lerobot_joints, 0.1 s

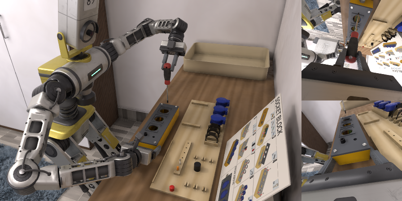R joints 30 63 -49 110 -51 49 -79, 375 -120 31, 4 93 -37, 100 -4 0, 95. L joints 117 66 -98 108 -39 74 -53, 383 163 253, -6 -70 -71, 100 -9 0, 32. Torso joints 319. Base. Camera 675 -836 707, -31 80 -51, 94 34 -4
{"right_j1.pos": 29.9, "right_j2.pos": 62.8, "right_j3.pos": -49.5, "right_j4.pos": 110.0, "right_j5.pos": -51.1, "right_j6.pos": 49.2, "right_j7.pos": -79.0, "right_grip.pos": 87, "left_j1.pos": 117.2, "left_j2.pos": 65.8, "left_j3.pos": -98.4, "left_j4.pos": 107.6, "left_j5.pos": -38.9, "left_j6.pos": 74.3, "left_j7.pos": -53.4, "left_grip.pos": 29, "t1.pos": 319.2, "forward.pos": 0.0, "left.pos": 0.0, "turn_left.pos": 0.0}

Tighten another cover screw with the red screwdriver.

{"right_j1.pos": 30.2, "right_j2.pos": 63.0, "right_j3.pos": -49.7, "right_j4.pos": 110.4, "right_j5.pos": -51.6, "right_j6.pos": 48.9, "right_j7.pos": -78.3, "right_grip.pos": 77, "left_j1.pos": 122.2, "left_j2.pos": 75.3, "left_j3.pos": -98.6, "left_j4.pos": 122.4, "left_j5.pos": -47.2, "left_j6.pos": 65.4, "left_j7.pos": -32.6, "left_grip.pos": 0, "t1.pos": 319.2, "forward.pos": -0.1, "left.pos": 0.0, "turn_left.pos": 0.0}
